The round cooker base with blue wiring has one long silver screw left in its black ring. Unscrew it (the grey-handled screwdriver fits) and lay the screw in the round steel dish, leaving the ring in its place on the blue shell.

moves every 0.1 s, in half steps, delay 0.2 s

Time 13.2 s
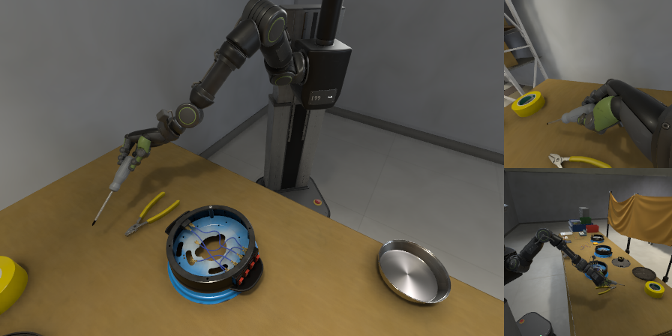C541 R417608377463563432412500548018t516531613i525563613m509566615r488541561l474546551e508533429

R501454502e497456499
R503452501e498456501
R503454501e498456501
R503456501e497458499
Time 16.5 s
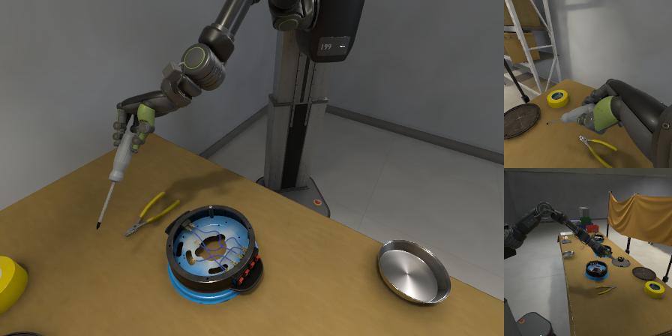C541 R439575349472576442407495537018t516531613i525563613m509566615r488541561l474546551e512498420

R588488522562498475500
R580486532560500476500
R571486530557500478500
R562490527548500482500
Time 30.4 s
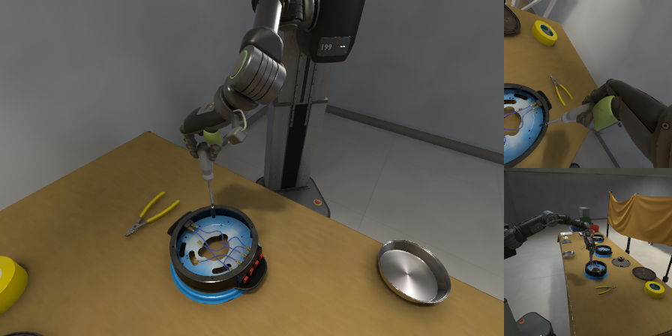C541 R475581354501599514405496532018t519532613i525565613m509566614r488541561l474546551e513511413

R500506507
R500506507
R499504506
R499504506
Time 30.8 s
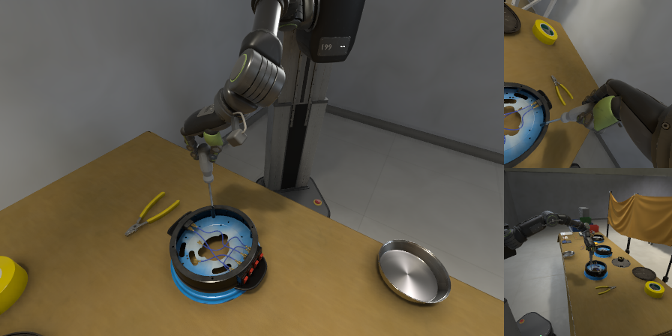C541 R475582354501599514405496532018t519532613i525565613m509566614r488541561l474546551e513511413

R499506506501500502500
R500506507
hold
hold
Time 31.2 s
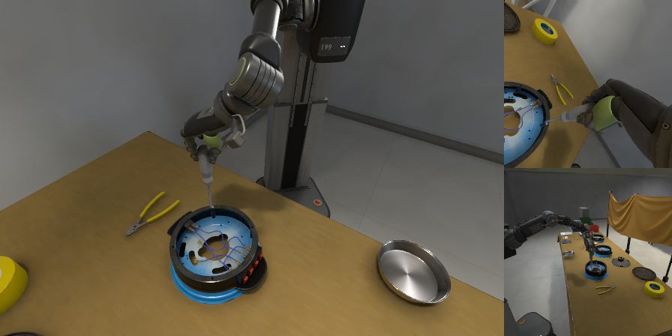C541 R474584355501599514405496532018t519532613i525565613m509566614r488541561l474546551e512511413

hold
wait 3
R500496504
hold
hold
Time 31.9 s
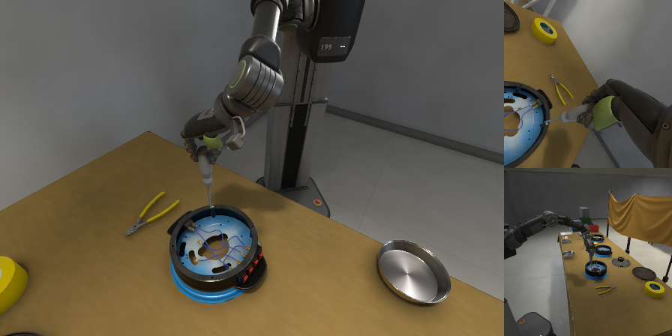C541 R474585355500599514405496532018t519532613i525565613m509566614r488541561l474546551e512511413

hold
R503490501
R502484499
R502478499
R501478502
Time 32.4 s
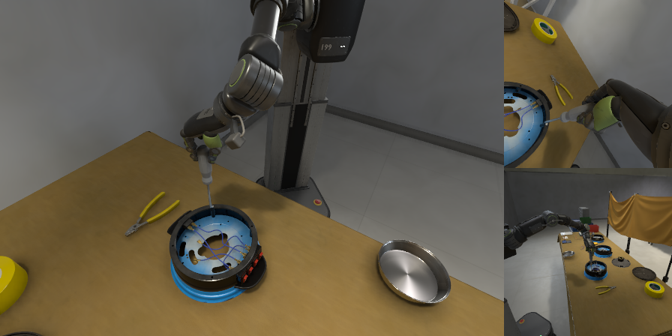C541 R474584355500599514405496532018t519532613i525565613m509566614r488541561l474546551e512511413

R502482503
R503488505
R502492503
hold
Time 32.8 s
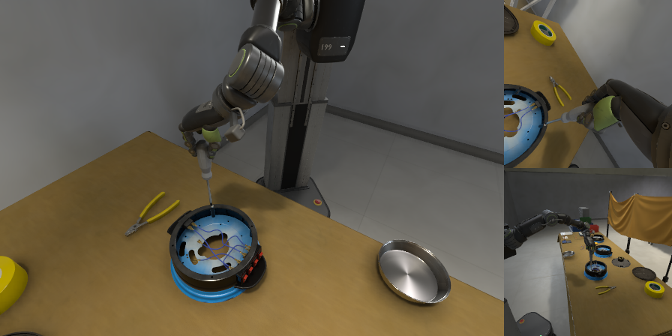C541 R474581355500599515405496532018t519532613i525565613m509566614r488541561l474546551e512510414

hold
hold
R502500506
R502502506
hold
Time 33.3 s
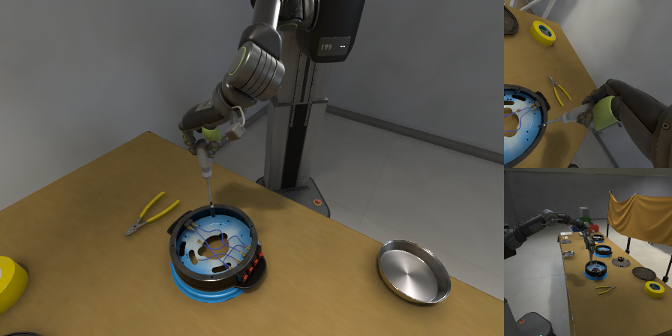C541 R474580355500599515405496532018t519532613i525565613m509566614r488541561l474546551e512509414

R502498503
hold
hold
hold
R502498503
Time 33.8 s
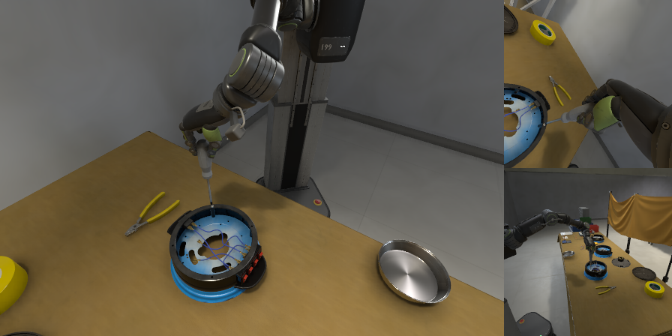C541 R474581355500599515405496532018t519532613i525565613m509566614r488541561l474546551e512509414

hold
R502500503
R502502503
R502504503
R502504503
R500504504
R500502504
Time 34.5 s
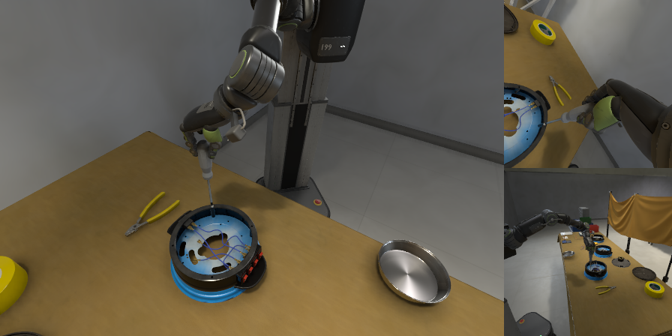C541 R474581355500599515405496532018t519532613i525565613m509566614r488541561l474546551e512509414

R501504502
R501506502
R501498502
hold
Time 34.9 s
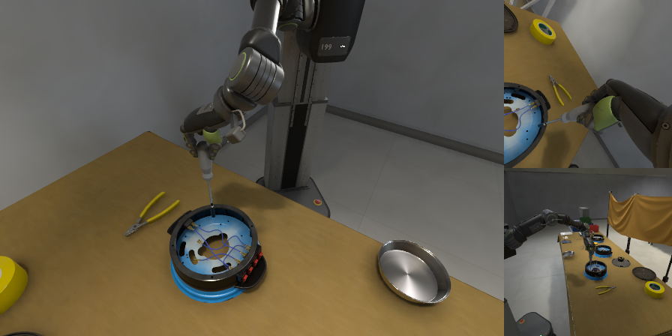C541 R474582356500599514405496532018t518532613i525565613m509566614r488541561l474546551e512509414

hold
hold
hold
hold
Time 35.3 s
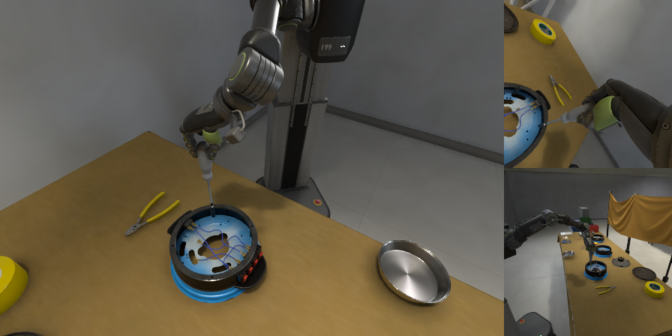C541 R474582355500599515405496532018t518532613i525565613m509566614r488541561l474546551e512509414

R502500503
R502508503
R501516502500498500500
R503520501500486500500
R503522501500470500500
R502522499502448499500
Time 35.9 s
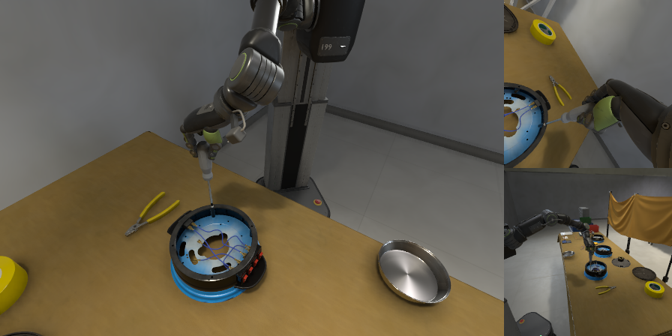C541 R474582356500599514405495532018t518532613i525565613m509566614r488541561l474546551e512510414

R499522498502428499500
R498522497502412499500e489440542
R502522499502406499500e486444545
R504522500504418500500e486460537
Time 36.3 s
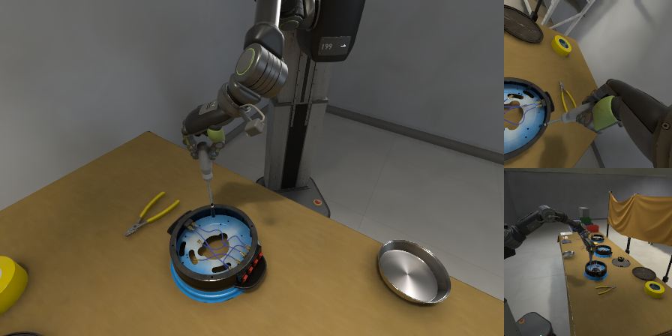C541 R474582355495599513400495502017t520532613i525565613m509565614r488541561l474546551e511502419

R504522502504440500500
R501522502502468499500
R501522502502486499500
hold
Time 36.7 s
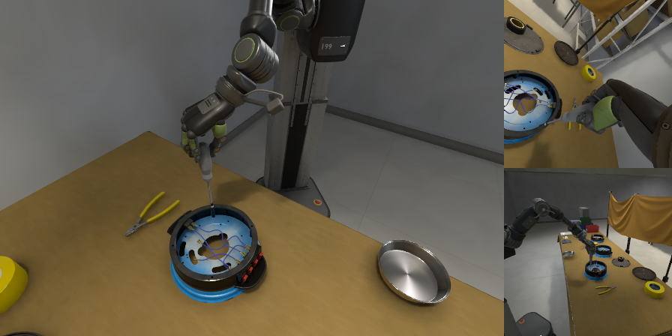C541 R474582355489599509413495451017t519532613i525565613m509566614r488541561l474546551e508492427

hold
R502518499503456501500
R502514499503414501500
R504512502503396498500e449484547
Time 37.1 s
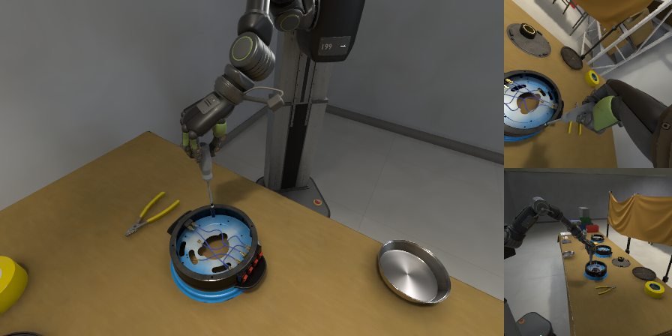C541 R474582355489599508416495446017t519532613i525565613m509566614r488541561l474546551e507491428

R502510503503406498500e438500544
R506508501502426499500e430514542
R506504501501446502500e424524541
R504498502500470500500
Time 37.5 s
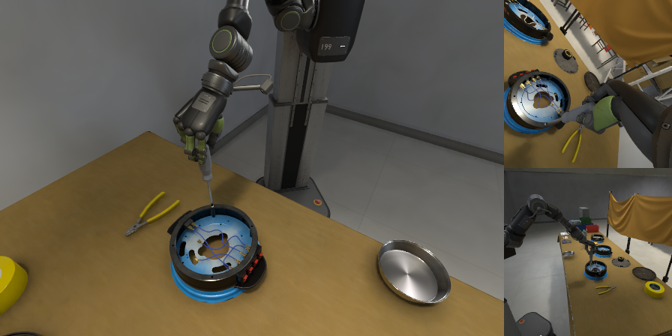C541 R474582354486599501460496408017t519532613i525565613m509566614r488541561l474546551e498489436

R501492502500492500500
R501490502500526500500
R503490501501554502500e590466455
R503494501501574502500e598476445
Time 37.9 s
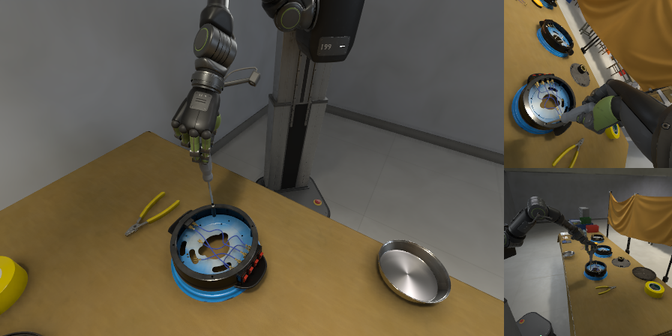C541 R474582354487599498484496401018t519532613i525565613m509566614r488541561l474546551e488492443

R503496501500590500500
R497498502498604501500
R496498505498612501500
R499498506500614500500
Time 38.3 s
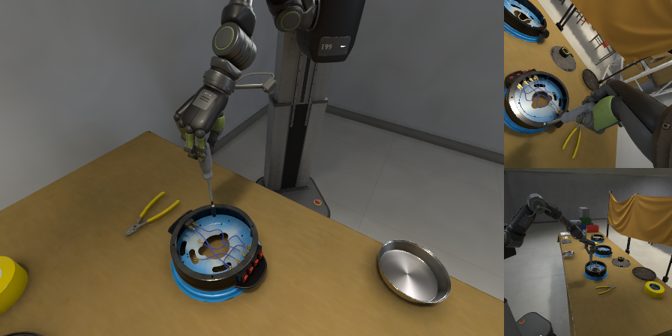C541 R474581354487599505442496418018t519532613i525565613m509566614r488541561l474546551e504487434

R502498506500614500500e530564436
R503500505500610500500
R503500505500586500500
R502500506502560499500
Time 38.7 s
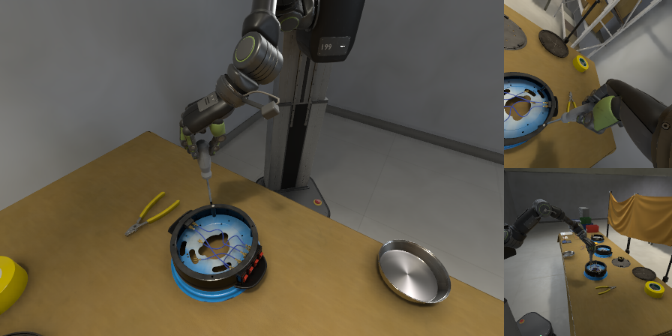C541 R473581355492599512404496472018t519532613i525565613m509566614r488541561l474546551e512496422

R500498507500536500500
R502496506500522500500
R502496503
hold
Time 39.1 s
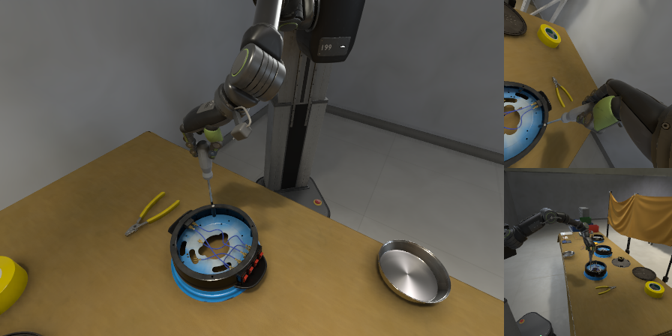C541 R474581355500599514404496528018t519532613i525565613m509566614r488541561l474546551e513507415

hold
hold
hold
R503498501
R505502497
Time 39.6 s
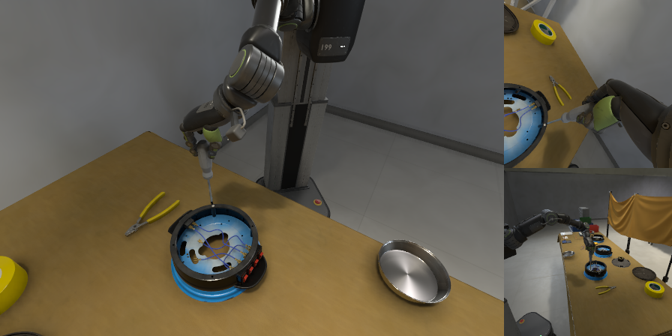C541 R474581355501599514405496532018t519532613i525565613m509566614r488541561l474546551e513509414

R505508497
R504510500500496500500
R503512501500470500500
R500510500500440500500e504442528
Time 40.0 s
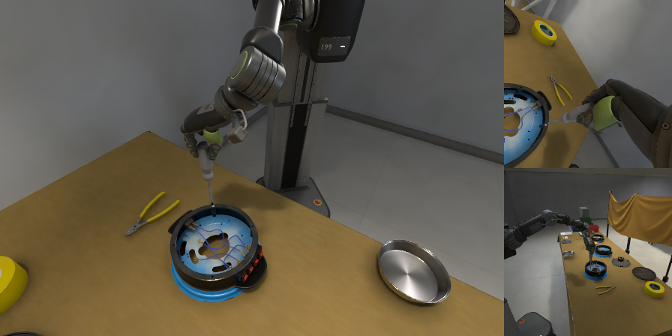C541 R474582355500599514405496532018t519532613i525565613m509566614r488541561l474546551e513510414

R500510500500412500500e499424543
R500510500502400499500e490426551
R503510501502390499500e479436556
R504510500502386499500e470446557
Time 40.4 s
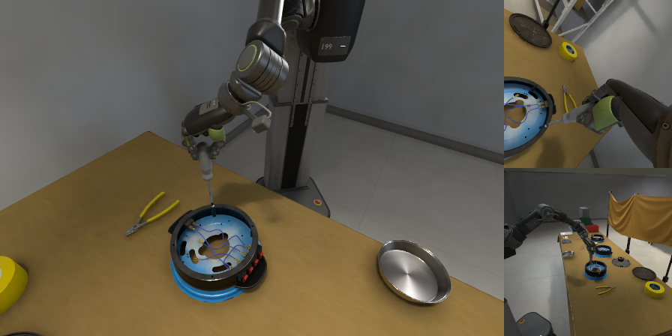C541 R474582354494599512401495489018t519532613i525565613m509566614r488541561l474546551e513500418

R506510501502380499500e458458557
R506510501502382499500
R507510503500398500500
R505510504500418500500
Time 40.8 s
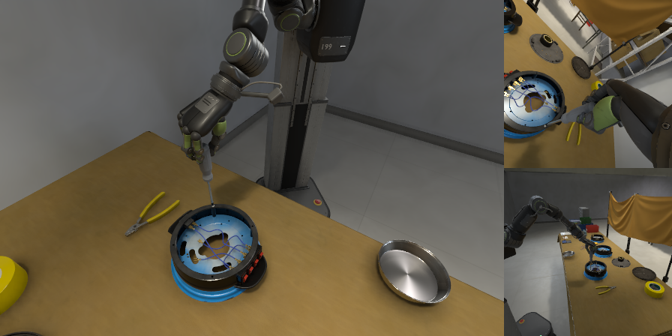C541 R474582353487599505436496423018t519532613i525565613m509566614r488541561l474546551e508489430

R504506502500440500500
R501500502500466500500
R500496500502500499500
R501494502502538499500
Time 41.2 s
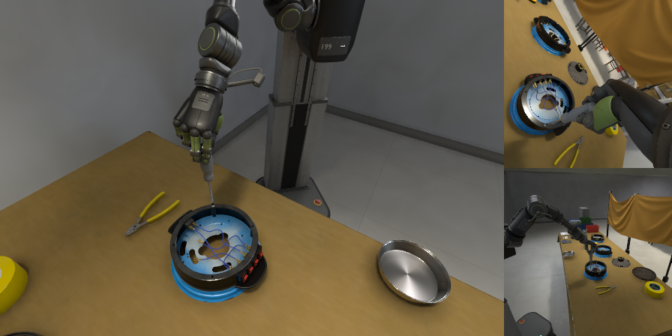C541 R475582353486599498479495402018t519532613i525565613m509566614r488541561l474546551e492490440

R503494501500566500500e602470447
R506494501499584503500
R501496502498598501500
R498498504498608501500
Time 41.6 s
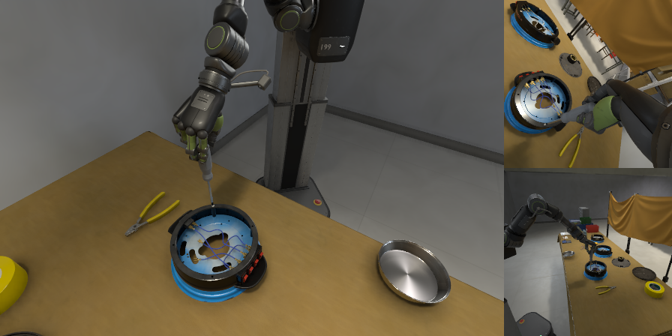C541 R474581353486599503456496410018t519532613i525565613m509566614r488541561l474546551e499488437

R496498505500614500500e543542442
R500498504500614500500
R503498505500614500500
R504498507500600500500
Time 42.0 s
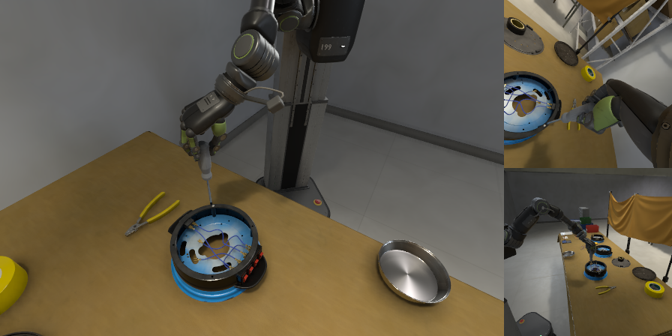C541 R474581354491599511407496463018t519532613i525565613m509566614r488541561l474546551e511491426

R502500506502572499500
R499500506500546500500
R499498506500528500500
R502496506500516500500
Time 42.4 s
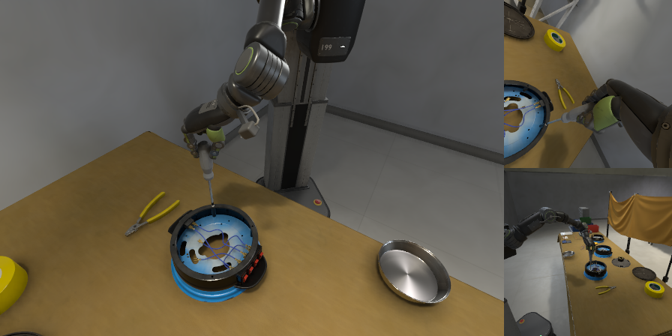C541 R475581354499599514403496523018t519532613i525565613m509566614r488541561l474546551e514505416

R502496503
hold
R501498502
hold
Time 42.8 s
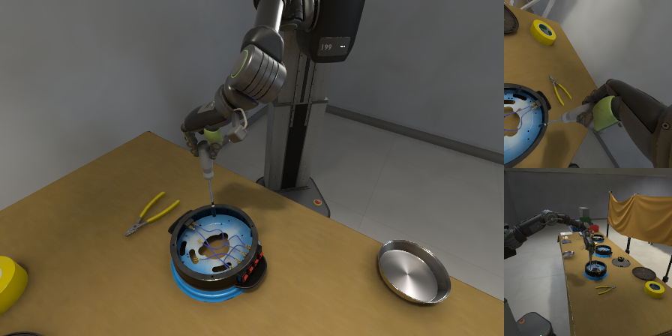C541 R475581355500599515406496533018t519532613i525565613m509566614r488541561l474546551e514509414

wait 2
R501498502
R501502502
R502508503
R502510503500494500500
R501508502500470500500e508472512
R500506500500440500500e505442527
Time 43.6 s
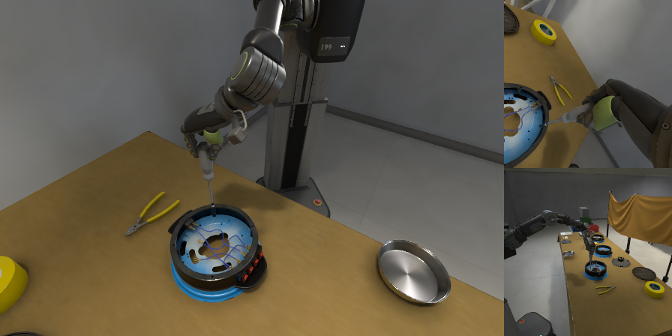C541 R474582355500599515405496532018t519532613i525565613m509566614r488541561l474546551e514510414

R500506500500414500500
R502506499500400500500
R502506499500390500500e484434557
R502506499500384500500
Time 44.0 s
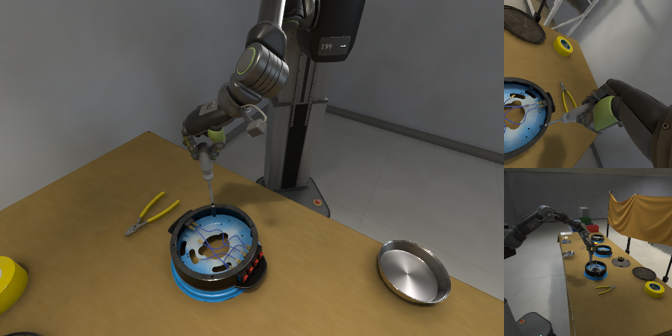C541 R474582354495599513400495499018t519532613i525565613m509566614r488541561l474546551e514501418

R504506500500380500500
R506506501502382499500e445472551
R507506503500396500500
R504506502500412500500
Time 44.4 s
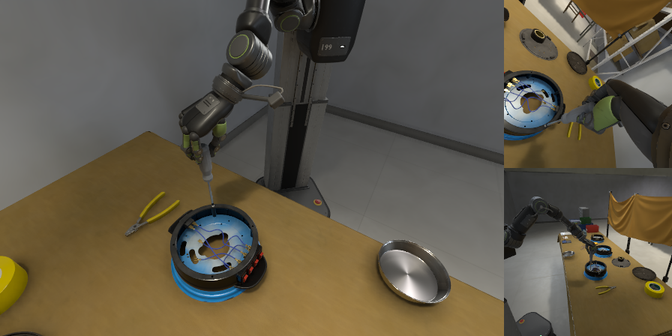C541 R474582353488599508422495437018t519532613i525565613m509566614r488541561l474546551e508489430

R503502501500440500500
R503494501
R501492502500508500500
R503490501501544502500
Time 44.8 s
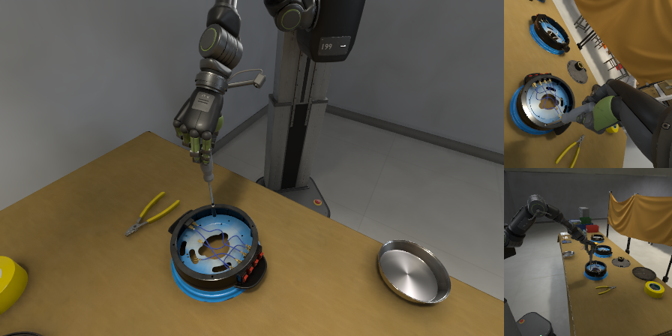C541 R475582353486599499480496402018t519532613i525565613m509566614r488541561l474546551e491490440

R504492500501570502500
R504494500498588501500e596492446
R497496502498600501500
R496498505498610501500
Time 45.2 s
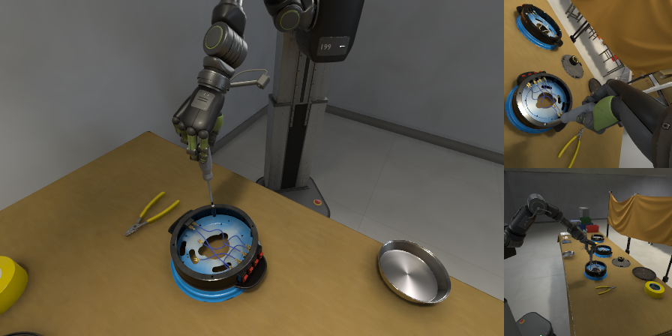C541 R474581354486599501466497406018t519532613i525565613m509566614r488541561l474546551e500487436

R499498506500612500500e541544441
R502500506500612500500
R503498505500612500500
R503498505500596500500
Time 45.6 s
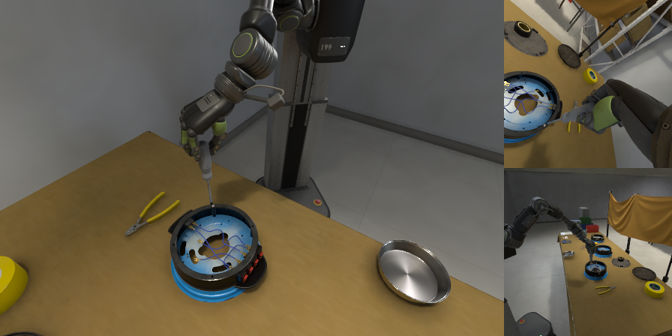C541 R474581354490599510409495458018t519532613i525565613m509566614r488541561l474546551e512492426

R502500506502570499500
R500500507502542499500
R500498507500524500500
R502496503498512501500
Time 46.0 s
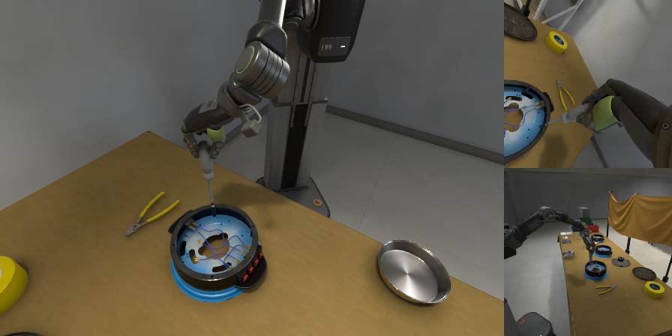C541 R475581354499599514402496521018t519532613i525565613m509566614r488541561l474546551e514505415

hold
hold
hold
hold
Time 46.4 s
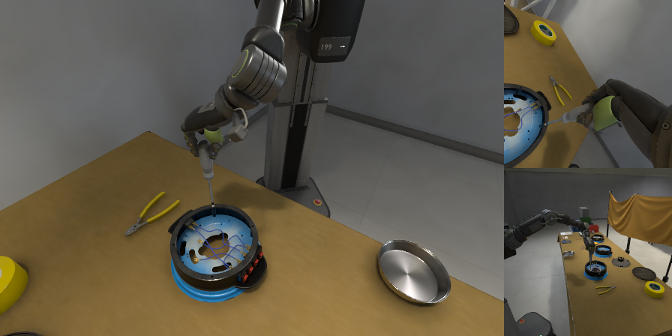C541 R475581355500599514405496532018t519532613i525565613m509566614r488541561l474546551e514509414

hold
R499498503
R498502501
R500506500
R501510502500496500500
R501512502500470500500e508474512
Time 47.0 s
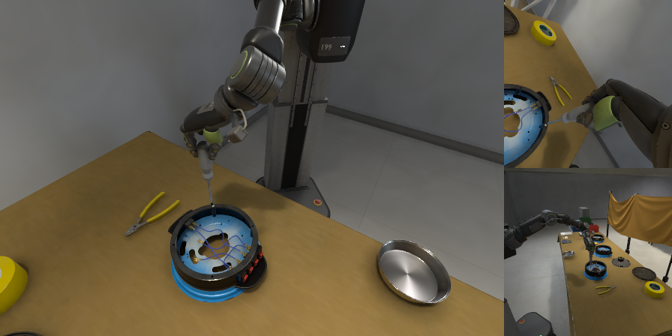C541 R474582355500599514405495532018t519532613i525565613m509566614r488541561l474546551e514509414

R501510502502440499500e507444526
R503510501502414499500e502426541
R502510499502400499500e492426550
R502510499500390500500e482434554
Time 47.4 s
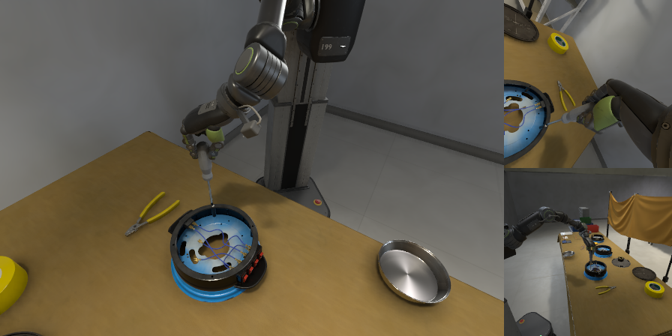C541 R474582354496599514400495507018t519532613i525565613m509566614r488541561l474546551e515505416

R503510498500384500500e472444556
R506510501502380499500e461458553
R507510503502382499500
R507510503502394499500
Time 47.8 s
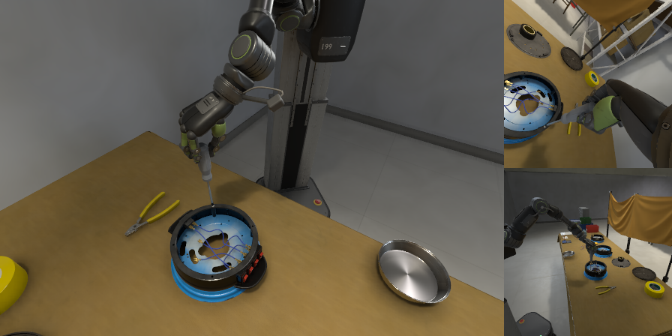C541 R474582353488599507422495437018t519532613i525565613m509566614r488541561l474546551e512491426

R504510502500410500500
R503504501500440500500
R503498501
R503494501500512500500
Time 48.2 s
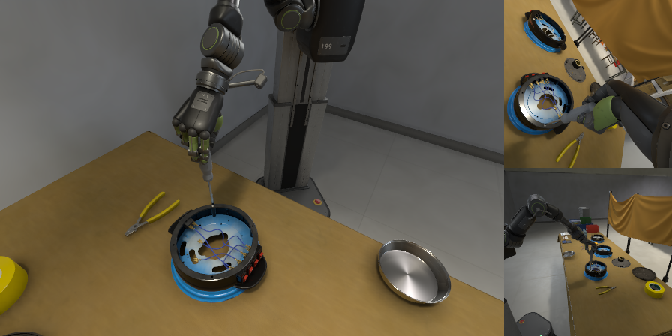C541 R475582353486599500472496404018t519532613i525565613m509566614r488541561l474546551e496489438

R503494501501548502500e593466455
R506494501501570502500
R504494502500590500500
R497496502498604501500
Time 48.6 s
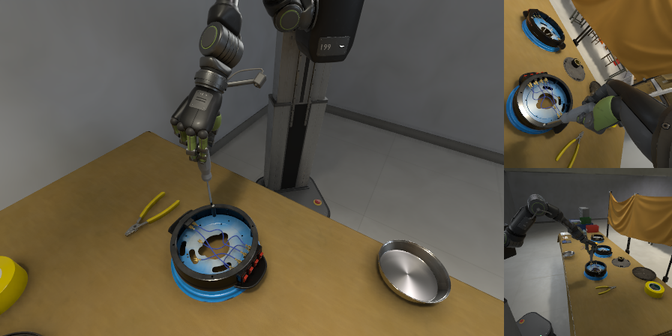C541 R474581353486599501465496406018t519532613i525565613m509566614r488541561l474546551e496488439

R495498503498610501500e555532444
R499500506500614500500
R503498505500612500500
R503498505500610500500
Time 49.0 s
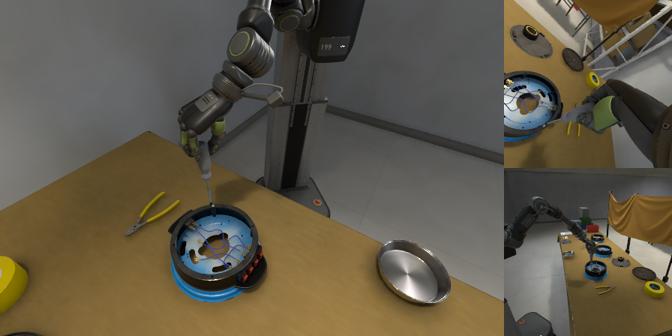C541 R473581354489599510413495451018t519532613i525565613m509566614r488541561l474546551e511490428

R503498505500592500500
R502500506500566500500e505562463
R500498507500540500500
R502498506500524500500
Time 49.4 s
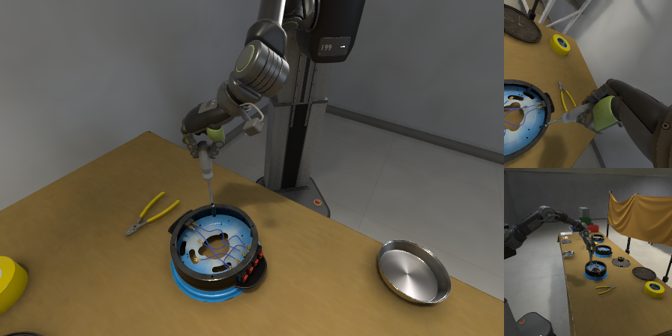C541 R474581354498599514402496517018t519532613i525565613m509566614r488541561l474546551e515503417

hold
R501498502500504500500
R499496503
hold
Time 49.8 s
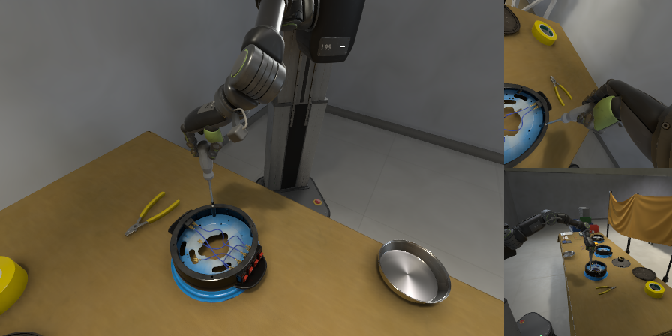C541 R475581355500599514405496532018t519532613i525565613m509566614r488541561l474546551e515509414

hold
hold
R502498503
R500502504
R500506504
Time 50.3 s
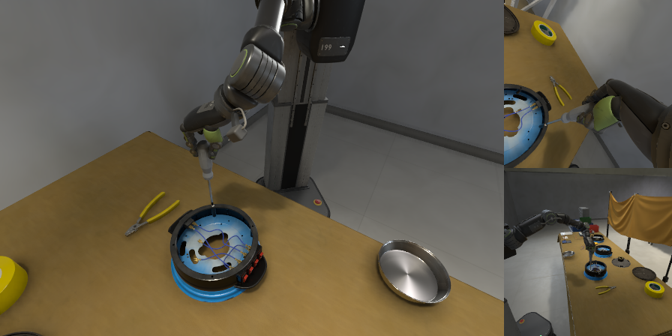C541 R474581355500599514405496532018t519532613i525565613m509566614r488541561l474546551e515509414

R499510503500496500500
R501508502500470500500
R503506501500438500500
R502506499500414500500e502426541
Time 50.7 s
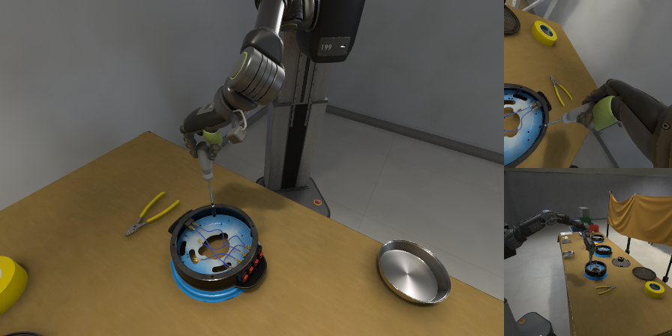C541 R474582355500599514405496530018t519532613i525565613m509566614r488541561l474546551e515509414

R502506499500400500500
R502506499500390500500
R503506498502384499500e474444557
R504506500502380499500
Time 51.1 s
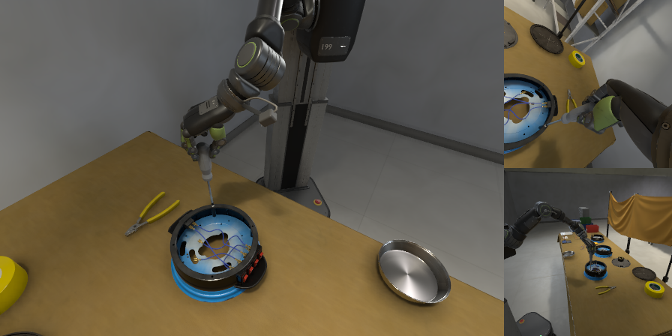C541 R474582354492599511404495473018t519532613i525565613m509566614r488541561l474546551e515497421

R506506501500382500500
R507506503500396500500
R505506504500412500500
R504502502500438500500
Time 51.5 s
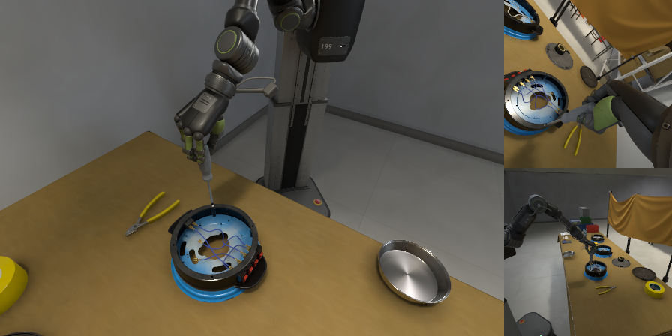C541 R474582353486599503451496413018t519532613i525565613m509566614r488541561l474546551e507488432

R503494501500468500500
R503492501500508500500
R503490501500546500500e589468458
R506492501501570502500e615470442
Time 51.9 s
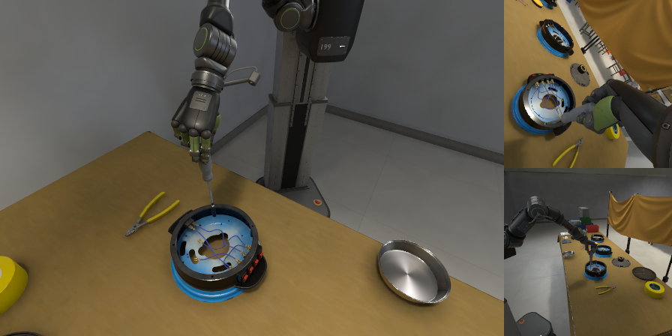C541 R474582354486599498484496401018t519532613i525565613m509566614r488541561l474546551e489492442

R504494500501588502500
R498496501498602501500
R495498503498610501500
R496498505500612500500
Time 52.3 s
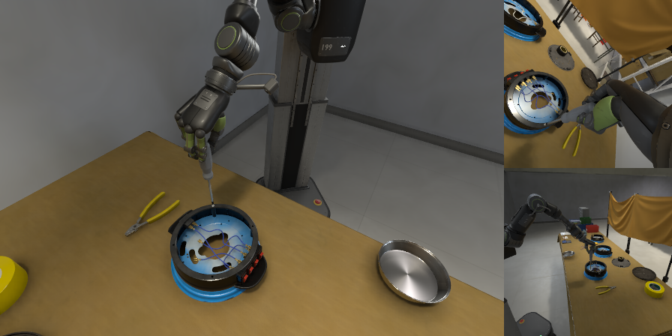C541 R474581354487599506439496421018t519532613i525565613m509566614r488541561l474546551e506487433

R502498506500612500500e528560440
R503500505500612500500
R506500506500594500500
R502500506500568500500
